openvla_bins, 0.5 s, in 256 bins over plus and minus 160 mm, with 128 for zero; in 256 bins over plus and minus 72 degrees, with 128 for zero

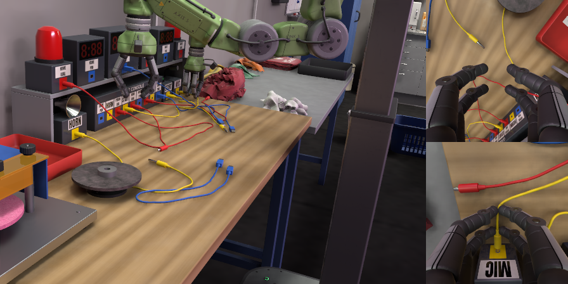R -82 -193 1900, -11 94 33, -36 27 -89, 0, tips 18 -5 148, 18 10 148, -18 9 147, -18 -9 147. L -193 -126 1191, -10 94 32, -99 -4 -17, 27, tips 19 22 147, 18 -21 146, -18 -21 146, -18 21 146. Base. Camera 461, 9 -94 -32

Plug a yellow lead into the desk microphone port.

114 123 132 128 128 128 0 128 130 126 128 125 126 128 125 126 128 131 126 129 128 128 128 128 128 55 128 128 128 128 128 128 128 128 128 128 128 128 128 128 128
